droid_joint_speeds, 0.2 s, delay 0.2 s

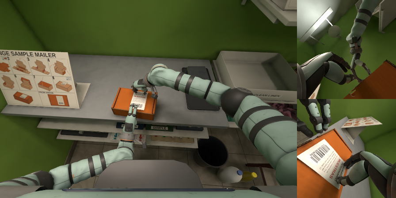R joints 58 21 -66 71 76 -51 -5, 508 44 965, 18 -4 -98, 30 95 2, 35, tips 12 15 105, 18 63 106, 3 64 105. L joints 10 25 -67 93 54 81 -83, 388 61 988, 95 -14 -27, -27 1 -96, 17, tips 13 -25 104, 18 -54 105, 3 -54 105. Torso joints 404. Base. Head 0 54. Camera 67 -1 1526, 58 0 -82, 0 -100 0

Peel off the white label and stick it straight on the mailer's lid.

[0.00, 0.00, 0.00, 0.00, 0.00, 0.00, 0.00, 0.54, 0.000, 0.000, 0.000, 0.000, 0.000, 0.000, 0.000, 0.000, 0.000, -0.13, 0.52, 0.12, 0.52, 0.12, -0.08, 0.06, 0.53, 0.000, 0.054, 0.000, 0.000, -0.052, 0.000, 0.000, -0.052, 0.001, 0.000, 0.000, 0.000, 0.00, 0.00, 0.00]
